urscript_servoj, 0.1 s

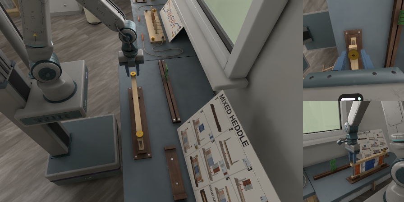R joints -17 13 -20 128 7 40 85, 430 -8 156, 0 0 -100, 100 -5 0, 36. Torso joints 430. Camera 409 -678 790, 10 60 -79, 98 -18 -1
servoj([-0.3037, 0.2235, -0.3572, 2.2329, 0.1188, 0.7039, 1.4826])
rq_move(172)
set_torso([0.430])

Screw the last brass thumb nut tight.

servoj([-0.2173, 0.2167, -0.2633, 2.2343, 0.0910, 0.6997, 0.9822])
